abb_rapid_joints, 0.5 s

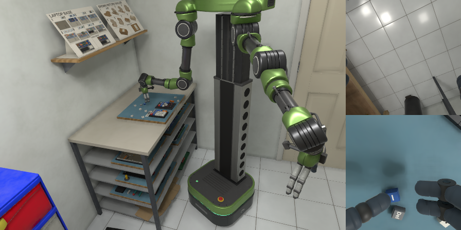R joints 62 1 95 -29 -71 -129, 239 -624 53, 0 2 -100, 34 94 2, 26, tips 0 -22 129, 12 21 130, -12 21 130. L joints 50 78 3 -31 -107 -52, 468 760 295, 0 0 -100, -100 0 0, 126, tips 0 75 145, 12 -74 147, -12 -74 147. Torso joints 771. Base. Camera 1117 954 906, -51 -70 -49, -77 63 -10
T_ROB_R: MoveAbsJ [62.3,0.8,95.5,-29.4,-70.8,-128.8], vmax, fine, tool0;
T_ROB_R: g_MoveTo 25.8;
T_ROB_R: Set_thumb [0.0,-22.2,129.3];
T_ROB_R: Set_index [11.5,20.6,130.3];
T_ROB_R: Set_middle [-11.5,20.8,130.3];
T_ROB_L: MoveAbsJ [49.7,77.8,3.1,-30.8,-107.1,-52.0], vmax, fine, tool0;
T_ROB_L: g_MoveTo 126.1;
T_ROB_L: Set_thumb [0.0,75.2,145.4];
T_ROB_L: Set_index [11.5,-74.1,146.5];
T_ROB_L: Set_middle [-11.5,-74.1,146.5];
Set_torso [770.9];
Set_base [0.0,0.0,0.0];

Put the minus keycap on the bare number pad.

T_ROB_R: MoveAbsJ [62.6,3.0,91.1,-28.2,-65.1,-132.6], vmax, fine, tool0;
T_ROB_R: g_MoveTo 26.5;
T_ROB_R: Set_thumb [0.0,-22.2,129.2];
T_ROB_R: Set_index [11.5,20.2,130.2];
T_ROB_R: Set_middle [-11.5,21.0,130.3];
T_ROB_L: MoveAbsJ [49.7,77.9,3.0,-30.8,-107.0,-52.0], vmax, fine, tool0;
Set_base [-0.1,0.0,0.0];
